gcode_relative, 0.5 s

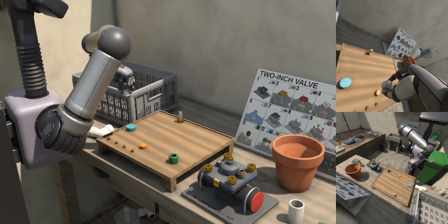R 366 63 251, 0 0 -100, 82 -58 0, 8, tips 13 25 104, 13 55 105, 5 38 53, -9 36 47. Base. Camera -179 -1133 768, 47 78 -42, 85 -53 -4

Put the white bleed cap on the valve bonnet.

G91 G1 X20.5 Y-77.1 Z8.3 A-0.1 B0.1 C-20.2 S0.0
